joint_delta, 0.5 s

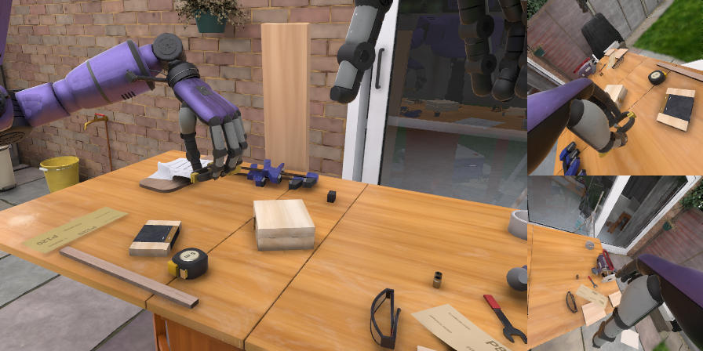R joints 96 11 -66 109 60 -113 84, 663 32 436, 0 0 -100, 100 0 0, 168, tips 26 -19 216, 37 182 218, 7 183 219, -22 184 213, -49 181 180. L joints -14 58 35 111 95 -87 -48, 509 662 143, 2 -3 -100, -58 81 -3, 51, tips 26 -40 218, 37 -116 219, 7 -117 220, -22 -120 213, -48 -115 191. Torso joints 428. Camera 345 -361 483, 28 90 -33, 95 -30 1

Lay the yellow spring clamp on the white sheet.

R500500500500500500500500t500500500 L492505558393462491487486t501482497i500511497m500505498r500502499l500499500
